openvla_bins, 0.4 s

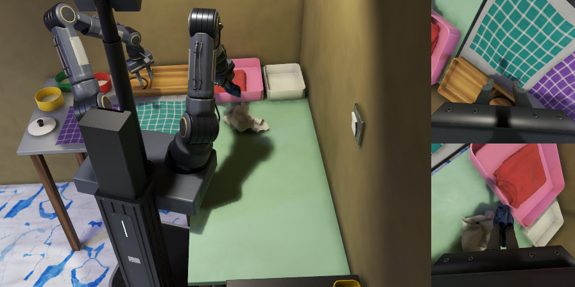R 57 -251 2040, 28 39 88, 45 -86 24, 9. L -304 -280 2095, 17 66 73, -82 50 -26, 39. Base. Camera 1368, -6 -73 -68

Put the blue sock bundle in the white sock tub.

168 106 141 127 126 126 10 128 128 128 128 128 128 90 128 128 128
